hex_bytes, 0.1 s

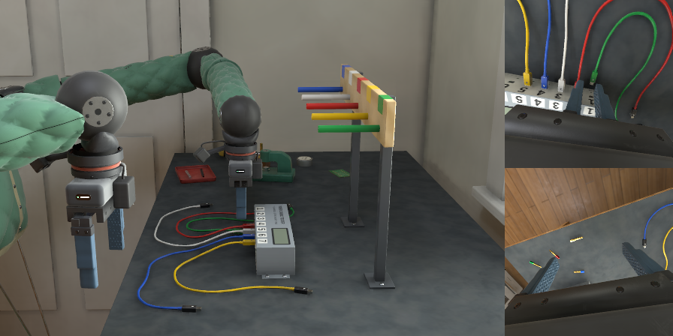R -202 354 786, 0 100 0, 8 0 100, 110. L -27 471 1289, 0 100 0, 0 0 100, 20. Camera 528, 0 28 96, 100 1 0

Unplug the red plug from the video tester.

7F57FD80A8008007FF0007D37C28308008007FFD20
